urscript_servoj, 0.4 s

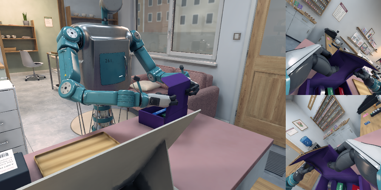R joints 39 21 -29 76 100 -37 20, 601 -55 961, -4 99 -13, 100 3 -6, 7, tips 15 33 124, 21 54 125, 4 55 125. L joints 33 18 -18 81 88 -41 25, 597 78 960, 3 -99 -14, -100 -4 6, 4, tips 15 -36 123, 21 -55 125, 4 -56 125. Torso joints 306. Base. Camera 1011 -741 1223, -62 72 -31, 76 65 2
servoj([0.6819, 0.3746, -0.5148, 1.3186, 1.7485, -0.6428, 0.3406]) # right
rq_move(238) # right
set_thumb([0.015, 0.033, 0.124]) # right
set_index([0.021, 0.054, 0.125]) # right
set_middle([0.004, 0.055, 0.125]) # right
servoj([0.5683, 0.3215, -0.3228, 1.4143, 1.5397, -0.7097, 0.4327]) # left
rq_move(244) # left
set_thumb([0.015, -0.036, 0.123]) # left
set_index([0.021, -0.055, 0.125]) # left
set_middle([0.004, -0.056, 0.125]) # left
set_torso([0.306])
set_base([0.000, 0.000, 0.0000])

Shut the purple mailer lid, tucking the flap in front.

servoj([0.6811, 0.3788, -0.5212, 1.3281, 1.7378, -0.6346, 0.3563]) # right
rq_move(237) # right
set_thumb([0.015, 0.034, 0.124]) # right
servoj([0.5690, 0.3176, -0.3272, 1.4135, 1.5367, -0.7083, 0.4336]) # left
rq_move(242) # left
set_thumb([0.014, -0.036, 0.123]) # left
set_index([0.021, -0.053, 0.125]) # left
set_middle([0.004, -0.057, 0.125]) # left
set_base([0.000, 0.000, -0.0002])
